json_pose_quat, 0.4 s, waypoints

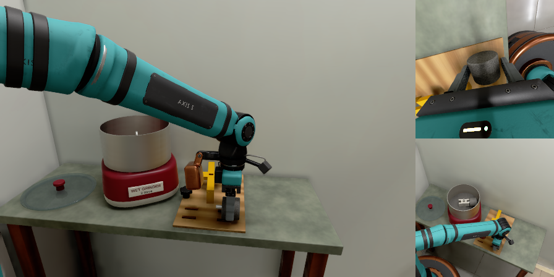R 502 -297 40, -8 -1 -100, -98 -17 8, 70. Camera -68 -393 460, 90 26 -35, 28 -96 1
{"arm": {"position": [0.502, -0.297, 0.040], "rotation": [0.032, 0.764, -0.644, -0.028], "gripper": 0.070}}

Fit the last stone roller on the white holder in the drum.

{"arm": {"position": [0.502, -0.297, 0.053], "rotation": [0.031, 0.764, -0.644, -0.027], "gripper": 0.050}}
